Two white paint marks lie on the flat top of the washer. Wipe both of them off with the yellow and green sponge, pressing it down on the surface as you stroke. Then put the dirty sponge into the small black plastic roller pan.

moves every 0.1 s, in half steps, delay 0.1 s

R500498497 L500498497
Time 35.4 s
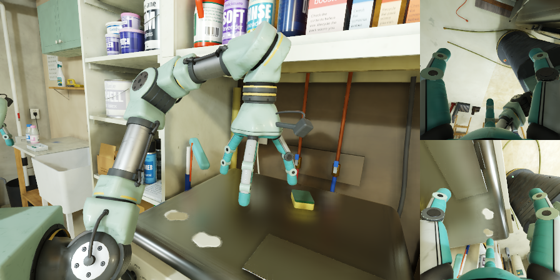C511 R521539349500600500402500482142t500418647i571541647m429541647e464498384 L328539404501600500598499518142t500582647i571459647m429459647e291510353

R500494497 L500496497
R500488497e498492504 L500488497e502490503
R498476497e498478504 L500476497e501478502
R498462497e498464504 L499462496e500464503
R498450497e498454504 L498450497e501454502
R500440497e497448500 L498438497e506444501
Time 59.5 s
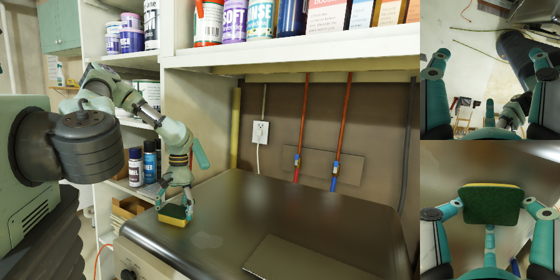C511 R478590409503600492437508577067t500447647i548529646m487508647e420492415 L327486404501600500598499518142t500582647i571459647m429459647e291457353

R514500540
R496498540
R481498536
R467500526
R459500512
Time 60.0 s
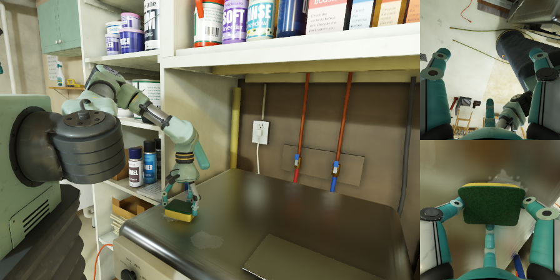C511 R480590416503600492437508577067t500446647i548528646m487507647e419494415 L328486404501600500598499518142t500582647i571459647m429459647e291457353

R458500493
R462500478e466496483
R472500464
R486500456
R503498453
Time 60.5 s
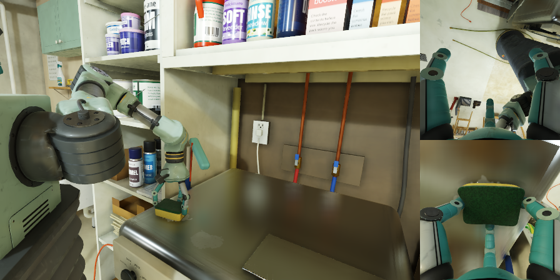C511 R472590416503600492437508577067t500447647i547529646m487507647e411494412 L327486404501600500598499518142t500582647i571459647m429459647e291457353

R519498457
R534500468
R542496480
R543478491
R542456504500504500500
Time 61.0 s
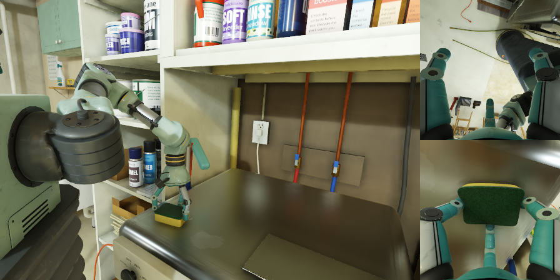C511 R476590408503600492437508577067t500447647i547529646m487508647e417492414 L327486404501600500598499518142t500582647i571459647m429459647e291457353

R554432520500516500500
R568416533500528500500e555450498
R581410541500538500500
R583412544500540500500
R573426536500536500500
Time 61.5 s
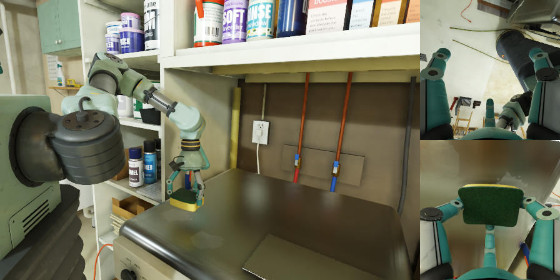C511 R488575414501600492450508586067t500447647i547529646m487508647e428482414 L327486404501600500598499518142t500582647i571459647m429459647e291457353

R554444528500526500500
R532468514500516500500
R513484505
hold
hold
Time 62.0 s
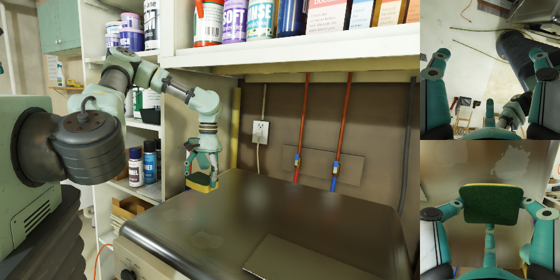C511 R497566419500600491464508593067t500447647i547529646m487508647e434480414 L328486405501600500598499518142t500582647i571459647m429459647e291457353

hold
hold
Re491520509
Re480550520
Re470576527
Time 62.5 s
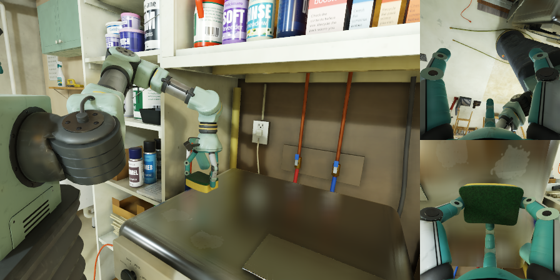C511 R497566419500600491464508593067t500447647i547529646m487508647e433481414 L328486404501600500598499518142t500582647i571459647m429459647e291457353

Re469594529
Re475600527
Re481604526
Re489606523
Re496602518
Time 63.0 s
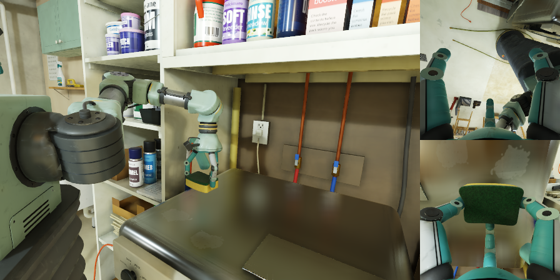C511 R497566419500600491464508593067t500447647i547529646m487508647e428498420 L327486405501600500598499518142t500582647i571459647m429459647e291457353

Re505598514
Re505596511
Re513590508
R501494502503500500500e511576505
R505492507509502499500e517548503
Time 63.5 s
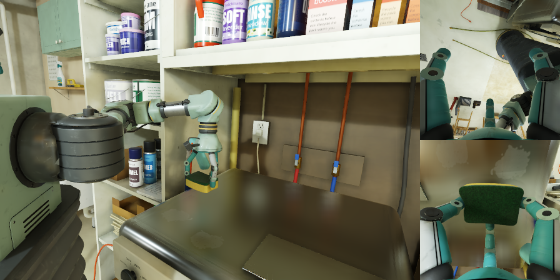C511 R497566419500600491464508593067t500447647i547529646m487508647e428519423 L328486404501600500598499518142t500582647i571459647m429459647e291457353

R510482515517504496500
R517468524525506490500
R521458529529506482500
R520450532530506473500
R515448531527504466500
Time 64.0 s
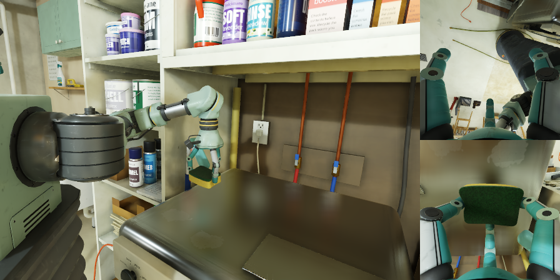C511 R500562423506600503466499594067t500447647i547529646m487508647e430524423 L328486404501600500598499518142t500582647i571459647m429459647e291457353

R507448527526502461500
R497446524524502458500
R485446520521502458500
R472448520521502458500
R458450517523500459500e454588467
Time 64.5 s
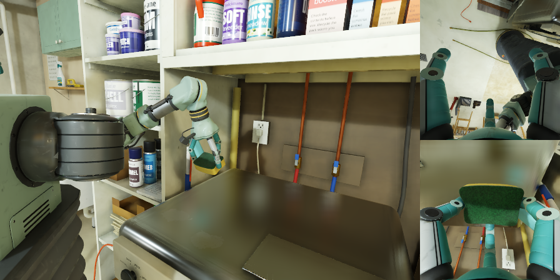C511 R502551430533592521467490594067t500447647i547529646m487508647e424533421 L328486405501600500598499518142t500582647i571459647m429459647e291457353

R448452517525500460500
R435454519526498461500
R422458519530496463500e467604447
R410460518533494467500e476604443
R400464518536490472500
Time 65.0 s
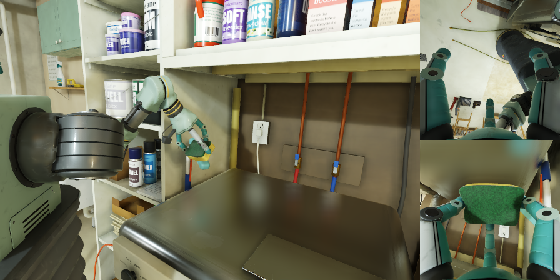C511 R491540435557573536463484591067t500447647i547529646m487508647e414552412 L327486404501600500598499518142t500582647i571459647m429459647e291457353

R391464519537488476500
R384464519540486481500
R379460520540484486500e505566459
R379458523539482492500
R381452529536482496500
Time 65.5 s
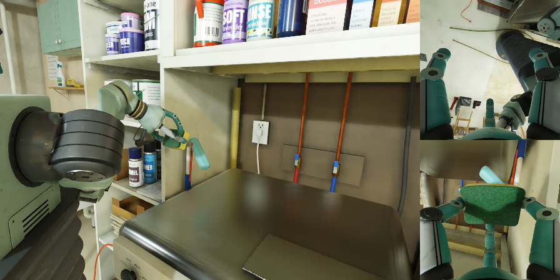C511 R464531440564547561450465580067t500447647i548529646m487508647e411572399 L327486404501600500598499518142t500582647i571459647m429459647e291457353

R384448534533482498500
R390440542530482501500
R396434547526484501500
R405428556521486502500e503456532
R415424563514490502500
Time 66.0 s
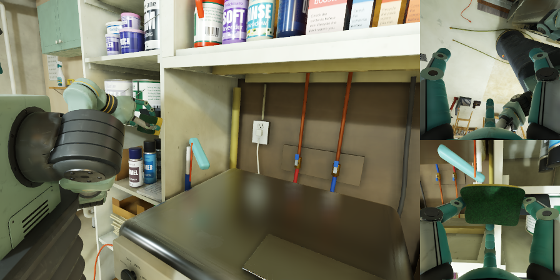C511 R442521448557532576442451565067t500447647i548529646m487508647e411571400 L327486404501600500598499518142t500582647i571459647m429459647e291457353

R428422574510492503500
R444426577503494505500
R466438569499496506500
R484454553496498505500
R497472530
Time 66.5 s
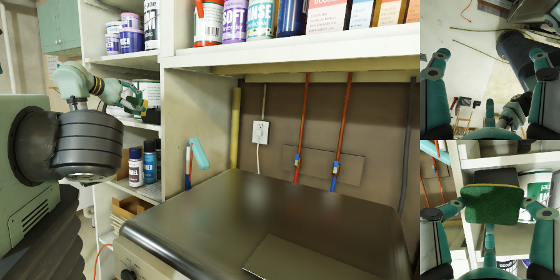C511 R426505465552529580441445559067t500447647i548529646m487508647e411553410 L327486405501600500598499518142t500582647i571459647m429459647e291457353

hold
hold
R505496497
hold
hold
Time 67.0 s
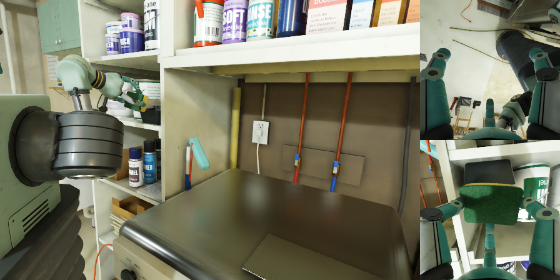C511 R425502468552530580441445559067t500447647i548529646m487508647e412551411 L327486404501600500598499518142t500582647i571459647m429459647e291457353

hold
hold
R506498498
hold
hold
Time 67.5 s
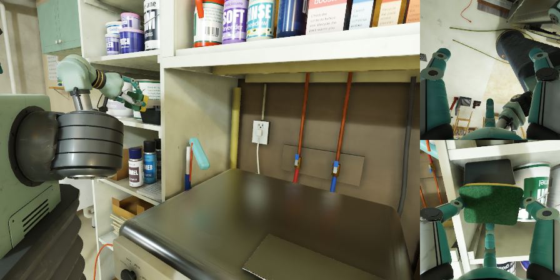C511 R425502468552530580441445559067t500447647i548529646m487508647e412551411 L327486404501600500598499518142t500582647i571459647m429459647e291457353

hold
R509492509493500505500
R514486522490502510500
R526474543483502517500
R538466556479504525500
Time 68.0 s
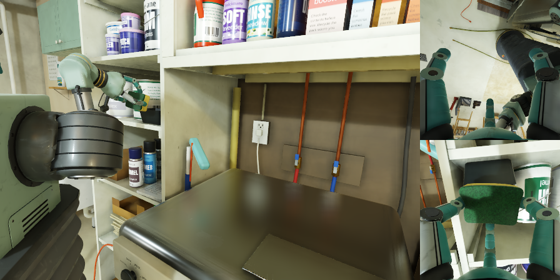C511 R426502470551534579442446561067t500447647i548529646m487508647e412549412 L327486404501600500598499518142t500582647i571459647m429459647e291457353

R552470569474504529500
R561482575472504530500e533402533
R559504569472502530500e543422529
R550520560475502527500e537442520
R537528545480502524500e527460513
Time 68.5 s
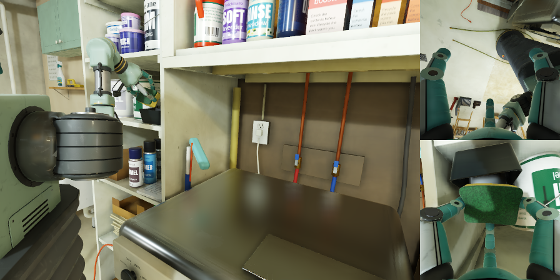C511 R436499485544559568456449574067t500447647i548529646m487508647e417527419 L327486404501600500598499518142t500582647i571459647m429459647e291457353

R529530533484502522500
R521528522484502519500
R515526514486502518500
R509524509487502517500
R506520505489502515500e508482501
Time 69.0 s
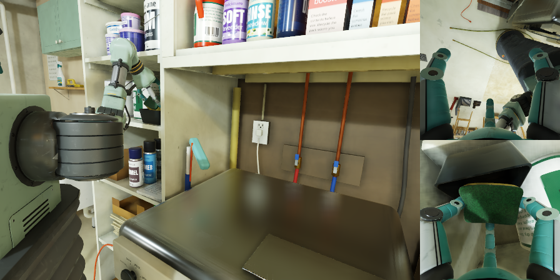C511 R441506492536572559464453580067t500447647i548529646m487508647e420523420 L327486404501600500598499518142t500582647i571459647m429459647e290457352

R506518501489502513500e499484498
R502514496491502511500e496486498
R501508494e500492500
Re504496502
hold
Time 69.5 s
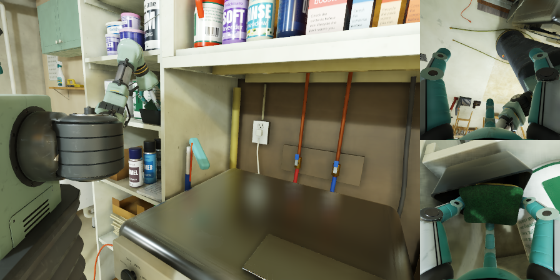C511 R441510493530580553469456584067t500447647i548529646m487508647e419519420 L327486404501600500598499518142t500582647i571459647m429459647e290457352

hold
hold
hold
hold
hold
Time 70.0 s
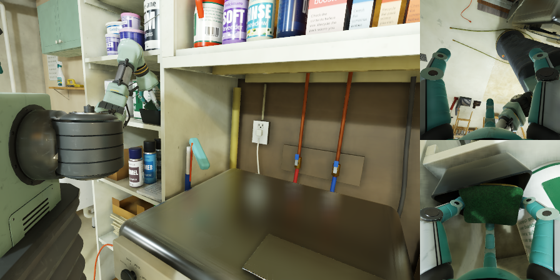C511 R441510493529580552470456584067t500447647i548529646m487508647e419519420 L327486404501600500598499518142t500582647i571459647m429459647e290457353

R503496493
hold
hold
hold
Rt500490500i511505500m498501499
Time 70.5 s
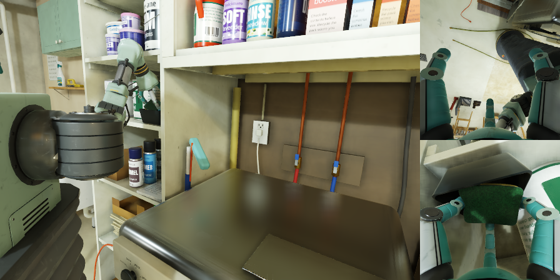C511 R441510493529580553470456584067t500447647i548529646m487508647e419519420 L327486404501600500598499518142t500582647i571459647m429459647e290457353

Rt500486500
hold
hold
hold
hold
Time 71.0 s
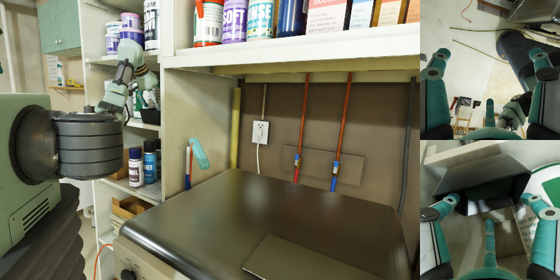C511 R441510493529580552470456584085t500433647i558533646m485509646e419519420 L327486404501600500598499518142t500582647i571459647m429459647e290457353

hold
hold
hold
R501492494502498496500
R500486493507498493500
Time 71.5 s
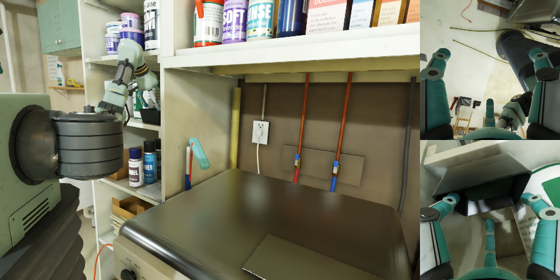C511 R441510493529580552470456584085t500433647i558534646m485509646e419519420 L327486404501600500598499518142t500582647i571459647m429459647e290457353

R497476485512498486500
R493466476516498484500
R482460461519496479500
R473460448521496475500
R462472434526496471500
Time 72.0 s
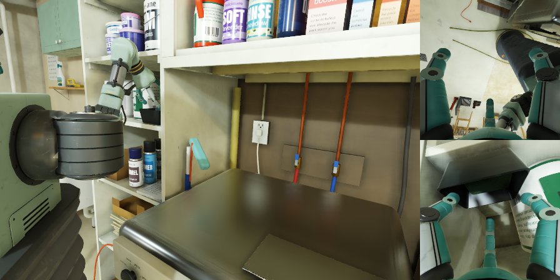C511 R439505489536571561462451579085t500433647i558534646m485509646e413524417 L327486404501600500598499518142t500582647i571459647m429459647e290457353

R455488424528496470500
R454506415531496471500
R458518410531496471500e479618464
R464528405531496471500e496624464
R472532407528496470500
